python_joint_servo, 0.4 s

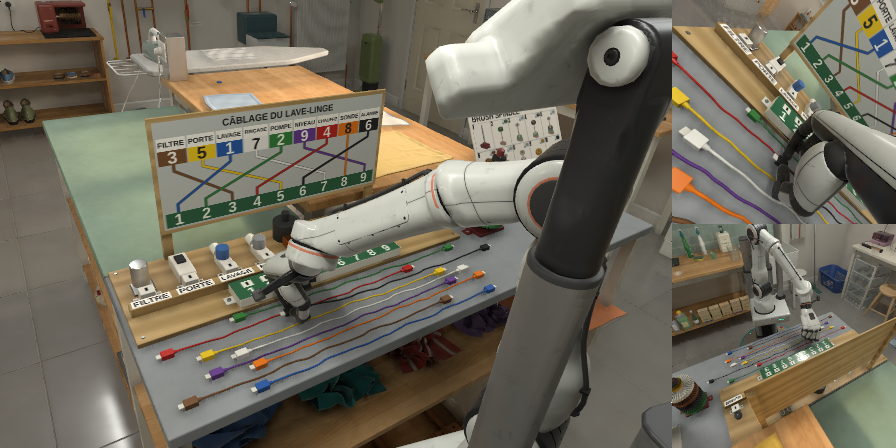R joints -34 -2 130 -58 33 46, 502 208 18, 4 -22 -98, 97 25 -2, 0, tips 25 53 154, 25 86 156, 9 64 89, -14 61 80, -31 60 72. Torso joints 360. Base. Camera -286 420 727, 81 -30 -51, -31 -95 6
arm.servo_j([-0.598, -0.032, 2.273, -1.010, 0.582, 0.810])
arm.gripper.move(0.000)
arm.move_thumb(0.025, 0.053, 0.154)
arm.move_index(0.025, 0.086, 0.156)
arm.move_middle(0.009, 0.064, 0.089)
arm.move_ring(-0.014, 0.061, 0.080)
arm.move_little(-0.031, 0.060, 0.072)
torso.move(0.360)
base.move(0.000, 0.000, 0.000)

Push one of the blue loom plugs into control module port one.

arm.servo_j([-0.810, 0.088, 2.131, -1.020, 0.746, 0.892])
arm.move_thumb(0.026, 0.059, 0.152)
arm.move_index(0.026, 0.082, 0.154)
arm.move_middle(0.009, 0.063, 0.089)
arm.move_ring(-0.015, 0.062, 0.079)
